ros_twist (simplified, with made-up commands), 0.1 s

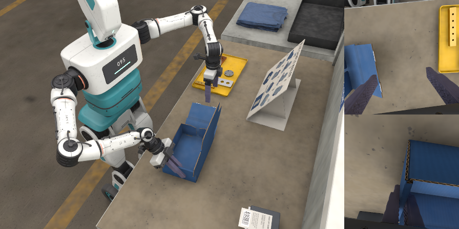R 554 -133 40, 61 15 -78, -24 97 0, 9. L 436 288 138, 0 0 -100, -24 97 0, 110. Base. Camera 1008 -686 1187, -45 52 -73, 80 60 -7

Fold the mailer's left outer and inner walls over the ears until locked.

right_twist: {linear: {x: 0.000, y: 0.000, z: 0.000}, angular: {x: 0.00, y: 0.00, z: 0.00}}
right_gripper: {position: 0.000}
left_twist: {linear: {x: -0.002, y: -0.003, z: -0.112}, angular: {x: -0.01, y: 0.03, z: 0.00}}
left_gripper: {position: 0.070}
cmd_vel: {linear: {x: 0.000, y: 0.000}, angular: {z: 0.00}}
